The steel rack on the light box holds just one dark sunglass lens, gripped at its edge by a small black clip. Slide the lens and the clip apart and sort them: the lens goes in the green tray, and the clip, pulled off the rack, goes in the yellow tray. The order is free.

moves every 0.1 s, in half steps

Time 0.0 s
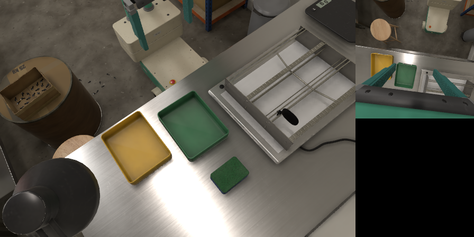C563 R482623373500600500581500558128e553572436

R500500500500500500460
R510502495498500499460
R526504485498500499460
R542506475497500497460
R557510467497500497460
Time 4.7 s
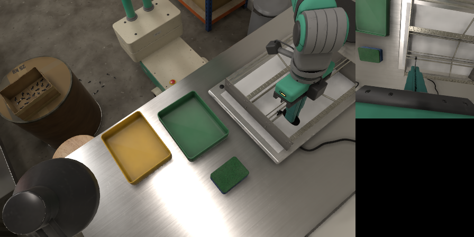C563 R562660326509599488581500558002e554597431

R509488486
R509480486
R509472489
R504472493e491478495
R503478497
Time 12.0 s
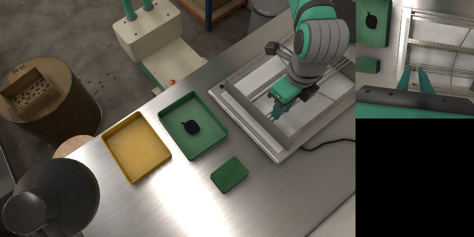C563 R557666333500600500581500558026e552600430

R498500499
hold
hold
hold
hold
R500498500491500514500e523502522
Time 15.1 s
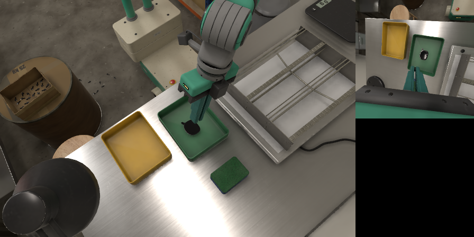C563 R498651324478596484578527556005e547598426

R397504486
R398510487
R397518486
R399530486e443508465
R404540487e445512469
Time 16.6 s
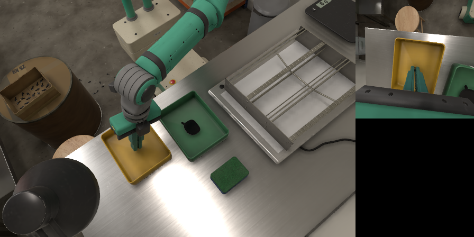C563 R450682318477596484578528556005e520614410

R500498500
hold
R503500500
hold
R503500500
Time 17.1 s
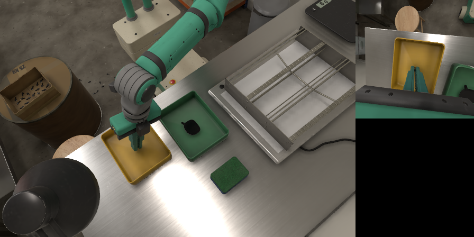C563 R451682318477596484578528556005e520614410

R503500500
hold
R499500502
hold
hold
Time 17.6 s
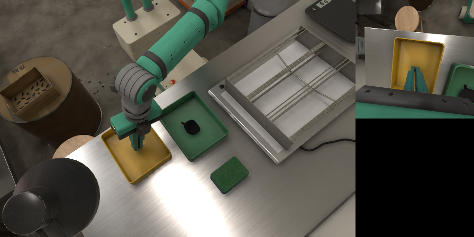C563 R451682318477596484578528556005e521614410

R500498500500500500540
R500498500500500500540
R500500500500500500540
hold
hold
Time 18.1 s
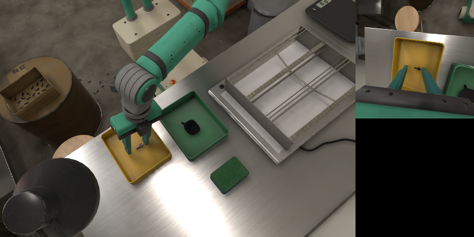C563 R451682318477596484578528556051e521614410

hold
R500490500
R500472500e500478497
R500450500e500466497
R500430500e500460497
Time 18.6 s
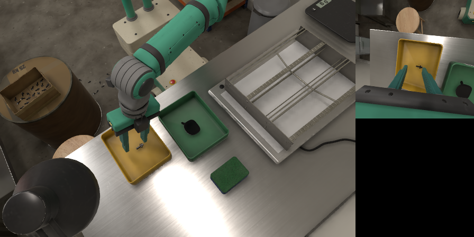C563 R451674318477596484578528556051e521610410

R500420500e500456497
R500418500
R500428500
R500446500
R500468500
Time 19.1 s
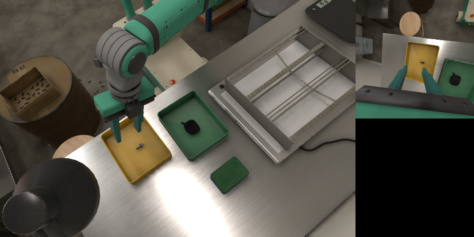C563 R451656318477596484578528556051e520600410

hold
R500496500
hold
R500500500
hold
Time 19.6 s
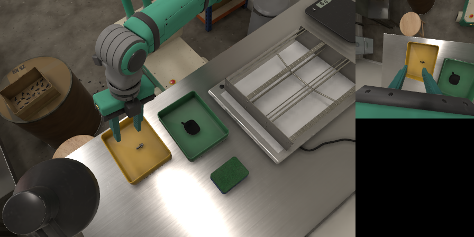C563 R451655318477596484578528556051e520599410

R497500500
R493500499
R493500499
hold
hold
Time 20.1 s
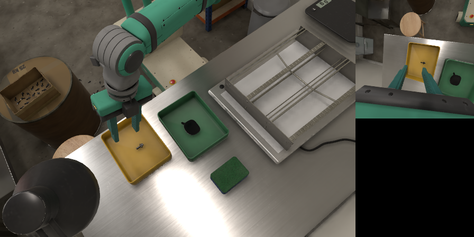C563 R450655318477596484578528556051e519599409

hold
hold
hold
hold
hold
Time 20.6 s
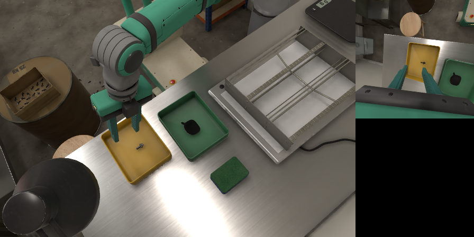C563 R450655318477596484578528556051e519599409

hold
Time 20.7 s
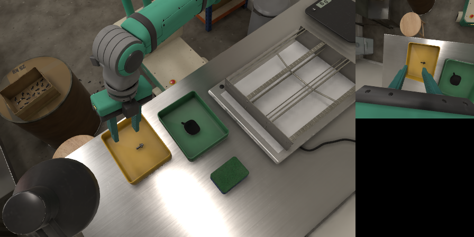C563 R450655318477596484578528556051e519599409

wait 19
R500498500
R503500500
R504500498
done
